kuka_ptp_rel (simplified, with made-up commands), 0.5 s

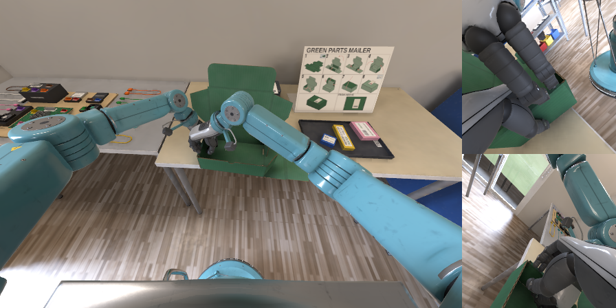R joints 65 5 -58 82 59 -70 -19, 503 96 898, 7 4 -100, 20 98 5, 25, tips 15 27 124, 21 65 125, 4 68 126. L joints 85 22 -90 60 108 -64 -66, 564 106 832, 2 14 -99, 9 99 14, 5, tips 16 -36 124, 22 -56 123, 4 -57 124. Torso joints 271. Base. Head 0 52. Camera 155 0 1319, 62 0 -78, 0 -100 0

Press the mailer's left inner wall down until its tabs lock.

R: PTP_REL {A1 -0.04, A2 -0.01, A3 -0.03, A4 -0.05, A5 -0.03, A6 0.06, A7 -0.04}
R: GRIP(26.5)
R: SET_index({index_x 0.4, index_y 1.1, index_z 0.4})
R: SET_middle({middle_x 0.5, middle_y -0.9, middle_z 0.0})
L: PTP_REL {A1 0.03, A2 0.03, A3 0.01, A4 0.05, A5 0.00, A6 -0.01, A7 0.03}
L: GRIP(0.0)
